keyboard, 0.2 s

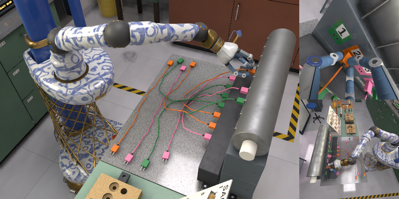R 352 786 884, 80 50 -33, -15 -36 -92, 19, tips 0 -24 146, 4 2 138, -19 13 146. Base. Camera 1754, -4 73 68, 100 6 0

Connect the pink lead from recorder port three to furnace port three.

> a22 r10 w8 e2 z11 thumb 0 -1 1 index 9 6 5 middle -1 -1 0
